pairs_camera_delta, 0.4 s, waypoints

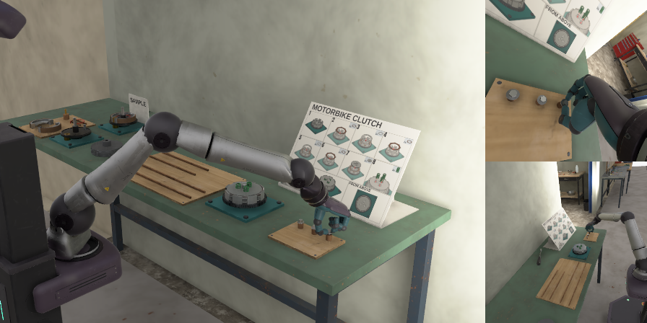R 238 200 1632, 0 93 36, 90 -15 40, 4, tips 17 33 106, 18 59 108, 6 44 66, -9 41 59, -21 40 53. Base. Camera 787, 0 -93 -36

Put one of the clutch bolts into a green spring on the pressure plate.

position x=-35 y=-59 z=+16 rotation rx=-0.4 ry=-3.0 rz=-1.1 grip=-2 thumb thumb_x=+1 thumb_y=+1 thumb_z=-1 index index_x=+0 index_y=-3 index_z=-1 middle middle_x=+0 middle_y=+1 middle_z=+1 ring ring_x=-1 ring_y=+1 ring_z=+0 little little_x=+0 little_y=+1 little_z=+0 | base forward=+0 left=+0 turn_left=+0.0
